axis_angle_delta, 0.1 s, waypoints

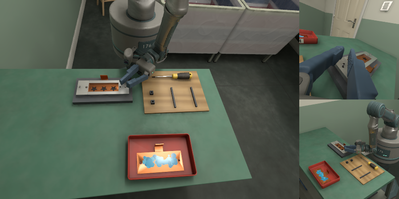R 436 -282 73, 39 -92 -5, -92 -39 0, 16. Base. Camera 818 -426 604, -41 33 -85, 47 88 11

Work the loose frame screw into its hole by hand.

position: 0.1 -0.2 -0.5; rotation: 0.01 0.02 1.00 4.5
base: 0.0 0.0 0.0
